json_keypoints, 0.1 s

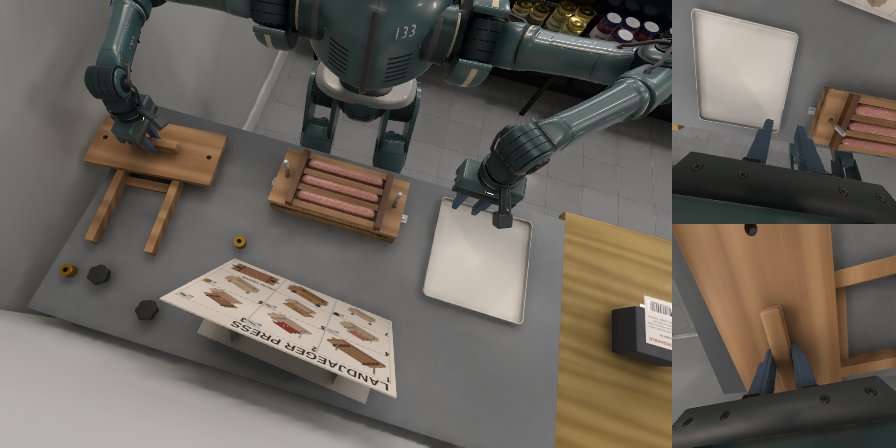R 317 -492 61, 0 0 -100, 100 1 0, 22. L 387 258 201, 0 0 -100, -12 -99 0, 30. Base. Camera 729 18 835, -36 -2 -93, -20 98 6
{"right": {"points": [316.8, -492.2, 180.9, 295.9, -492.6, 60.9, 337.9, -492.3, 60.9]}, "left": {"points": [387.5, 258.4, 321.0, 384.2, 233.1, 201.1, 390.5, 283.1, 201.0]}, "base": [0.0, 0.0, 0.000]}

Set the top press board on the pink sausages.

{"right": {"points": [317.6, -491.6, 194.9, 307.7, -491.9, 74.9, 327.7, -491.8, 74.9]}}
